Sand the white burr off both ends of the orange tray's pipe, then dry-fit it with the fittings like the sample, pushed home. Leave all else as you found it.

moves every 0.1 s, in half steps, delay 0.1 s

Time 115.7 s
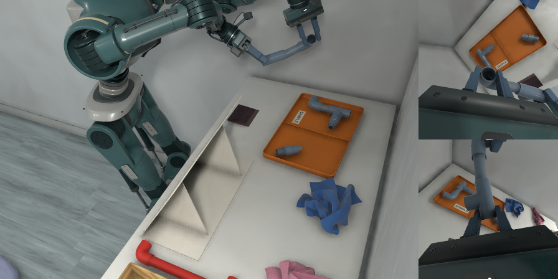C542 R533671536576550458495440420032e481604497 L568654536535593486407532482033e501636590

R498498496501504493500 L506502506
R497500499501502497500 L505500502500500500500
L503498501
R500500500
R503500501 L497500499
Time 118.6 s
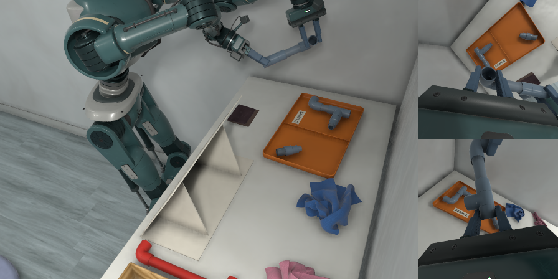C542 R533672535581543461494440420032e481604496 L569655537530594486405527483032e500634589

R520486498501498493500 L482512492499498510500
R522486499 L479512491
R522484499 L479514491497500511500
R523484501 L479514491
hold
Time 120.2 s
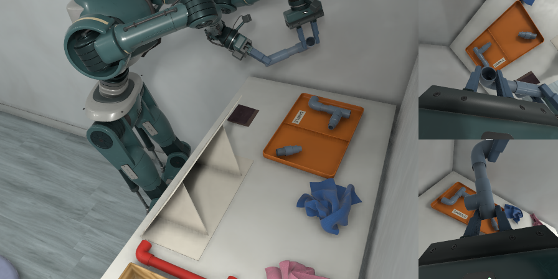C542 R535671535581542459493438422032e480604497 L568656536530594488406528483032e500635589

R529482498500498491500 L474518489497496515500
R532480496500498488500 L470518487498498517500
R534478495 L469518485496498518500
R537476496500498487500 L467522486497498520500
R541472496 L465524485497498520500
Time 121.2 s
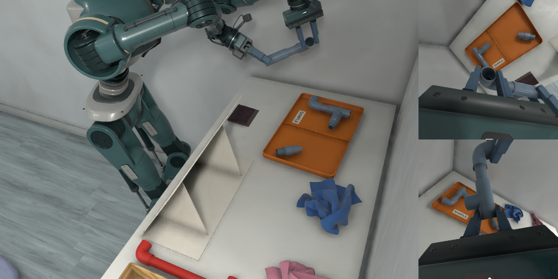C542 R535671535581542459493438422032e480604498 L567656535530594487405528483033e500635589

R542472493
R542470493 L466526487497500520500
hold
hold
R542472493499496485500 L466526489499498519500
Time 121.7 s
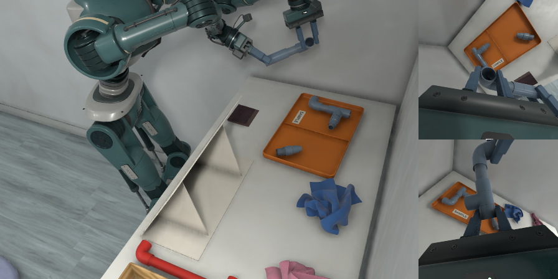C542 R535671536581543459493438422032e480604498 L567656535529595486405527483033e500635588

hold
hold
hold
hold
hold
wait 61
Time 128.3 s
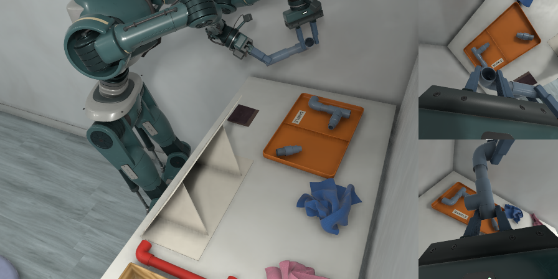C542 R536671535581542459493438422032e480604498 L566656535529595487405526482033e500635588

hold
hold
hold
hold
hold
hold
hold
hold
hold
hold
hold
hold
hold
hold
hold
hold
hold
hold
L466524489499498519500
R540472494 L466526489497496520500
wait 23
R529478495500498488500 L478520494499498514500
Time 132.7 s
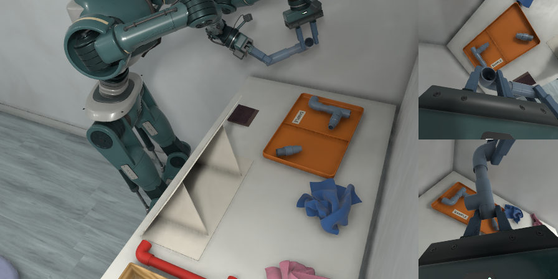C542 R536671535581542459493438422032e480604498 L566656535528595486405525481034e500635588

R520484496500500491500 L488514500500498509500
R511492494499500494500 L497508504501500502500
R500498496498500496500 L505502509501500497500
R495502496499502498500 L508500511503498496500
R492504498 L512496509
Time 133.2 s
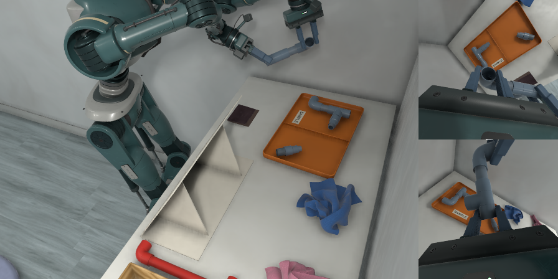C542 R536671535582542461495437422032e480604497 L567656536529595487405526482032e500635589

hold
L510496506500498496500
hold
L508496507
R490504499
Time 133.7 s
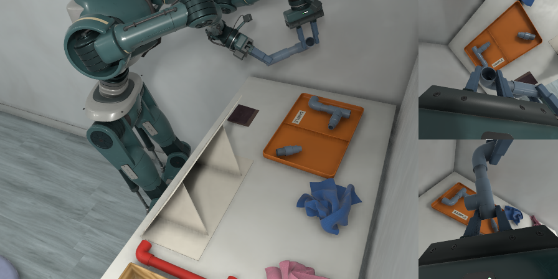C542 R536671535582542460494437422032e480604497 L567656536529595487405526481032e500635589

hold
R495502498 L505498504501498497500
R497500499502504499500 L504500503500498500513
hold
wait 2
R500500500
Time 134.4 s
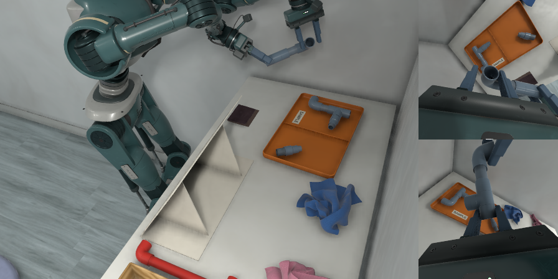C542 R536671535581542459493438422032e480604498 L568656537529595487406526480045e500635589

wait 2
L492478502
R500498500 L485456506
R498492501504500503500 L486452508
R498484501508500507500 L489464506
R498480501511500512500 L490472503
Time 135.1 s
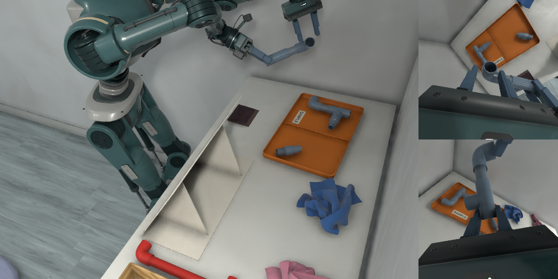C542 R536671535581543460493439421032e480604497 L565649538529595487406526480045e501632590

R498476501514500513500 L492478502
R498470501518502515500 L495486503
R498466501519500517500
R499476503511500512500 L500500500
R498490501505500504500
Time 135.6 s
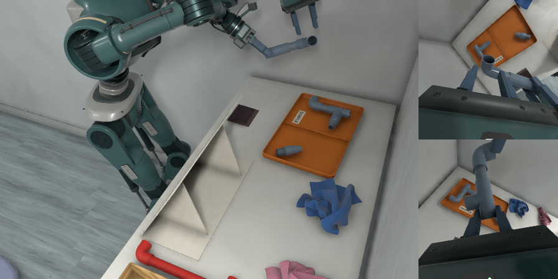C542 R535663535574559467501450413032e479599488 L564644538529595487406526480045e501630590

hold
hold
hold
B500500499
B500500494
B500499484
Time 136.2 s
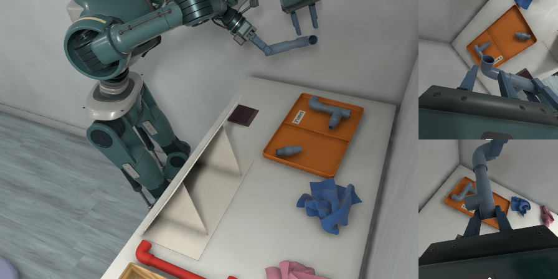C542 R535662535573561468501452412032e478598486 L564644538529595487406526480045e501630589

B500498472
B500497461
B500496451
R500500500 B500496442
B500495435
